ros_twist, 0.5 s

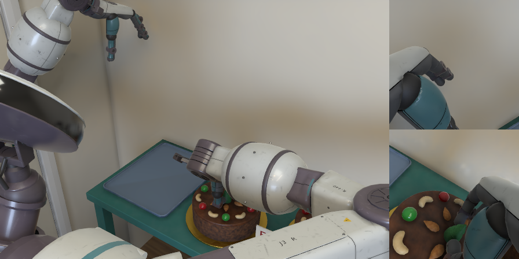R 693 -80 928, 4 0 -100, 99 -12 4, 14, tips 24 33 133, 26 80 136, 9 55 82. L 790 345 1289, 22 -1 -98, -97 12 -22, 119, tips 22 14 152, 30 -130 154, 6 -130 154. Camera -131 -520 1726, 71 48 -52, 55 -84 -2

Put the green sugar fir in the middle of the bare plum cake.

right_twist: {linear: {x: -0.001, y: 0.001, z: 0.029}, angular: {x: 0.00, y: 0.00, z: 0.00}}
right_gripper: {position: 0.015}
right_thumb: {thumb_x: 0.000, thumb_y: 0.000, thumb_z: 0.000}
right_index: {index_x: 0.002, index_y: 0.005, index_z: -0.001}
right_middle: {middle_x: -0.001, middle_y: -0.001, middle_z: 0.018}
left_twist: {linear: {x: 0.000, y: 0.000, z: 0.000}, angular: {x: 0.00, y: 0.00, z: 0.00}}
left_gripper: {position: 0.119}
left_thumb: {thumb_x: 0.000, thumb_y: 0.000, thumb_z: 0.000}
left_index: {index_x: 0.000, index_y: 0.000, index_z: 0.000}
left_middle: {middle_x: 0.000, middle_y: 0.000, middle_z: 0.000}
